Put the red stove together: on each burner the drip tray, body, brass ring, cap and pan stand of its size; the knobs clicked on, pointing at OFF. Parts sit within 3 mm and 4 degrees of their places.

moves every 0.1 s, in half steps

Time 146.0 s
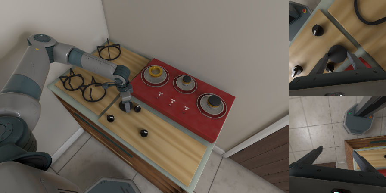C557 R569636208500600500436500577128e586592129 L476703368500600500470500595079e396610381

L498482498
L500464500
L506430505
L513402513
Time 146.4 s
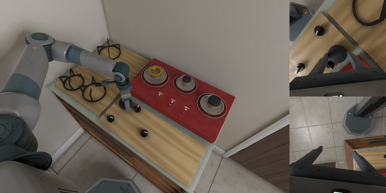C557 R569636208500600500436500577128e586592129 L476696369500600500470500595079e395608381

L525386525
L540386539e527458509
L556406556e549464511
L571426572e561470513
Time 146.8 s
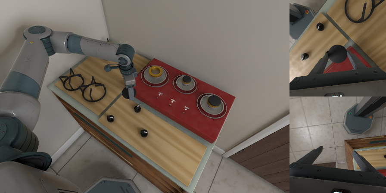C557 R569636208500600500436500577128e586592129 L484678376500600500470500595079e398602382

L582448583e577482510
Re502502502 L587462590502500498500e587490509
L589470592e592494506
L589476592e596494504
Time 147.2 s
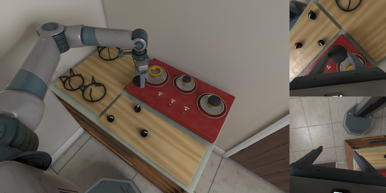C557 R569637208500600499436500577128e586592129 L499672392500600499470501595079e412599384

Re502502502 L591474592e603492499
L589478590e611492496
L585484588
L576496581
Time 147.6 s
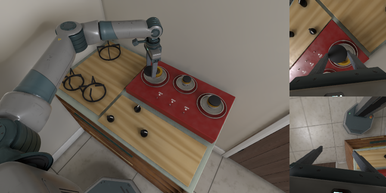C557 R569637208500600500436500577128e586593129 L514669407500600499470501596079e430598383

L556508560
L534518538
L514520518
L503514506
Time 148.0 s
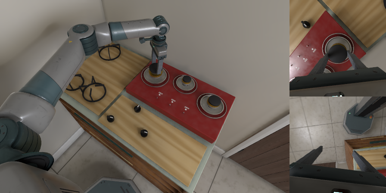C557 R569636208500600500436500577128e586593129 L520672414500600500470500595079e441600382

hold
hold
hold
hold
Re502494504 L498506500500500502500
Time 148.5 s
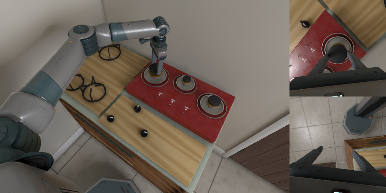C557 R569636208500600500436500577128e586593129 L520673414500600500470500595079e441600382

L498514500
L500520500
L498520500500500502500
L498514500
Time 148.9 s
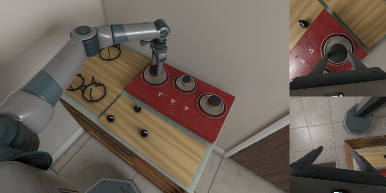C557 R569637208500600500436500577128e586592129 L520677415499600500470500595079e443601381

L498508498
L498502498
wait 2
L498500498500500500510
L498500498500500500509
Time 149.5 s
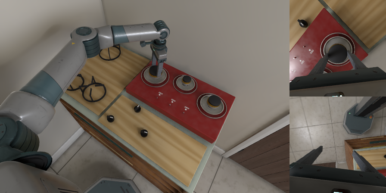C557 R569636208500600500436500577128e586592129 L520678415499600500470500595079e443602381

hold
hold
hold
hold
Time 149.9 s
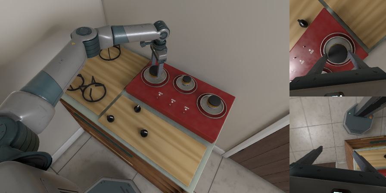C557 R569636208500600500436500577128e586592129 L521678414499600500470500595088e443602381

L496490500
L496474500
L483460508500498498500
L464452518500492496500
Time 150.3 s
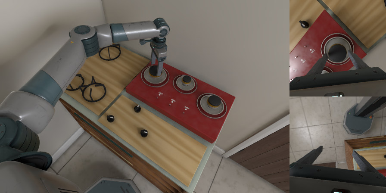C557 R569636208500600500436500577128e586592129 L519674415499600500470500595088e442601381

L434458535503486494500
L406474550503480490500
L387492560503478488540e392496515
L378504565503476488500
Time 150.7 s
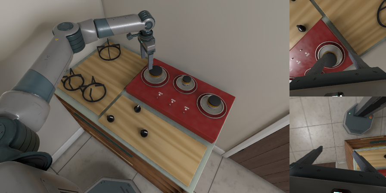C557 R569636208500600500436500577128e586592129 L504670424504600502459500591106e427599384

L378508565505476490500
L378510565505476490500
L378512565507476491500
L378512567507476489500e403504490
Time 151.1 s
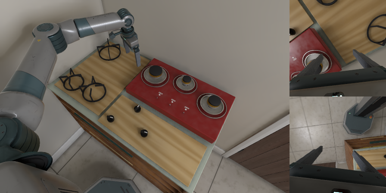C557 R569636208500600500436500577128e586593129 L485672434509599506448500585128e408600384

L378512567507476489500e409500486
L378510567507476491500
L378510567507476491500
L378510565509476491500
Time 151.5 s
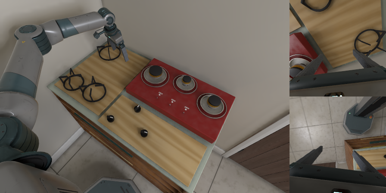C557 R569636208500600500436500577128e586593129 L462675447515598512435500576128e392600381

L376512565509476493500
L378510567509476493500
L378510567509476493500
L378508567511474493500
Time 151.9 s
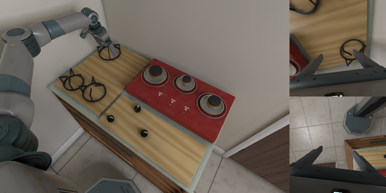C557 R569636208500600500436500577128e586593129 L441677459517597519424500565128e381601377

L389510560509478493500
L408512548509482495500
L434516533506488497500
L464514518
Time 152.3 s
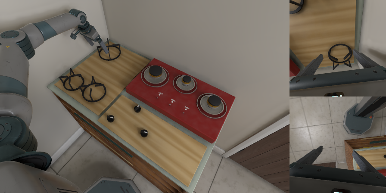C557 R569636208500600500436500577128e586593129 L425680467518595525418500557128e376602375

L483510506
L496504502
hold
hold
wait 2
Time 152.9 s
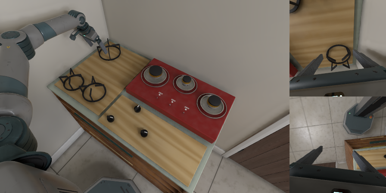C557 R569636208500600499436500577128e586593129 L424681468517595525418500557128e376603375

L500496496
hold
L500496496
L500496496
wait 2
L504506502e513498505
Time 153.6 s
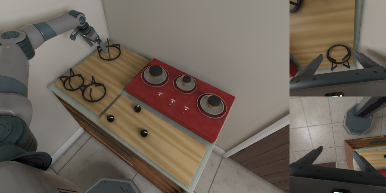C557 R569636208500600500436500577128e586593129 L425681468517595525418500557128e376603375

L509522509
L516548520
L521570526
L523578531500498500500
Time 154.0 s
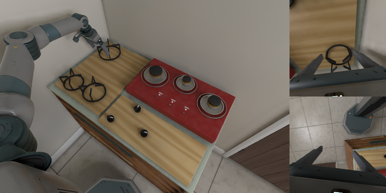C557 R569636208500600500436500577128e586593129 L427688471518595525418500557128e382605377

L521574528
L516556522
L511538513
L505518507
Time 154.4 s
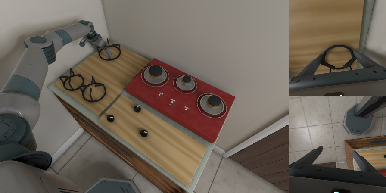C557 R569636208500600499436500577128e586593129 L430700475518595525417500556128e393612380

L502506502
hold
hold
hold
L500496498500500500480
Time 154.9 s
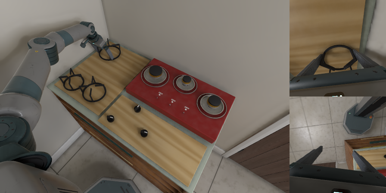C557 R569636208500600500436500577128e586593129 L430701476517595525417500556128e395613380

hold
hold
hold
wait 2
L505484492
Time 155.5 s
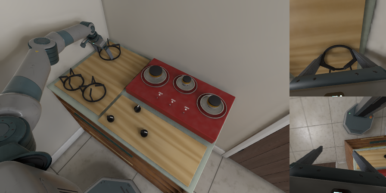C557 R569636208500600499436500577128e586593129 L430701476517595525417500556121e395613380

L514470483
L538452464
L563442442
L583438424502502498500e451456491
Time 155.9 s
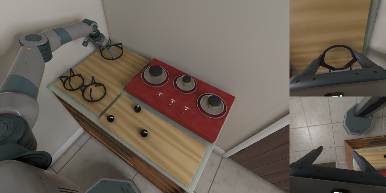C557 R569636208500600499436500577128e586593129 L438694470516595525417500556121e390609379

L589440417e468462497
L594442416
L594446416
L596446414
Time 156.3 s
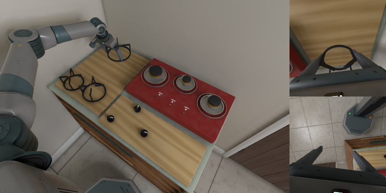C557 R569636208500600499436500577128e586592129 L454685456517595525417499556121e385603378

L596446414
L596446414
L596446416500502498500e527486509
L596446416e531484509
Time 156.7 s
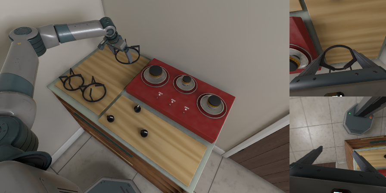C557 R569636208500600499436500577128e586592129 L468678443517595525417499556121e387601379

L596446416e543486513
L594446416e549486513
L594446416e555484514
L594448416
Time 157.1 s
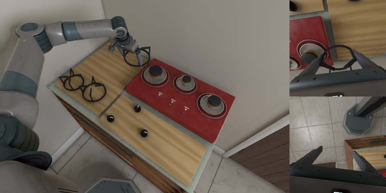C557 R569636208500600499436500577128e586592129 L487668428517595525418500557121e394598381

L596452414
L598460412
L596470412
L591492417500502498500e580496509
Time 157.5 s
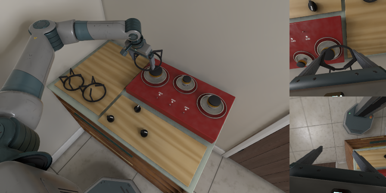C557 R569636208500600499436500577128e586593129 L502663415517595525418500557121e406597383

L580514428
L556530450
L529534471
L509526487
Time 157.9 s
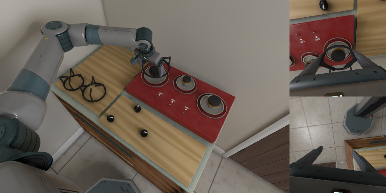C557 R569637208500600500436500577128e586593129 L513668405517595524418500557121e416598384

L501516494
hold
hold
L500496500504500498500
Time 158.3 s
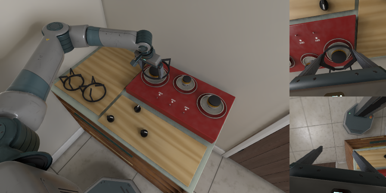C557 R569636208500600500436500577128e586593129 L513670405517595524418500558121e416599384

hold
L498494498
hold
hold
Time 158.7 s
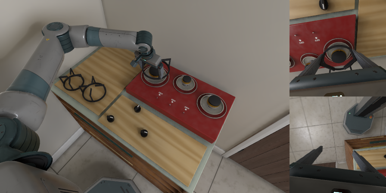C557 R569636208500600500436500577128e586593129 L513670405518595525418500558121e416599384

L498510500
L498526502
L498554502500500500500
L498568502
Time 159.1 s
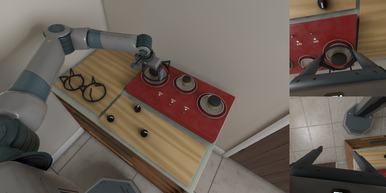C557 R569636208500600500436500577128e586593129 L513674405517595525418500558121e417601384

L498564500
L498548498500500498500
L498526498
L498514498e508506499
